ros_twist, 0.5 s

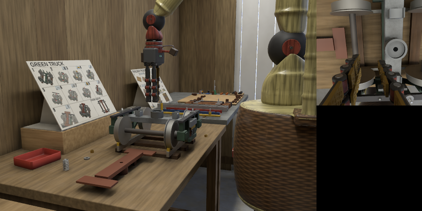R 496 58 219, 1 1 -100, -1 -100 -1, 32. Base. Camera 62 1103 364, 37 -92 -16, -93 -37 -1

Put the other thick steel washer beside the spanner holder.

twist: {linear: {x: -0.193, y: -0.160, z: -0.035}, angular: {x: 0.00, y: 0.00, z: 0.00}}
gripper: {position: 0.032}
cmd_vel: {linear: {x: 0.000, y: 0.000}, angular: {z: 0.000}}
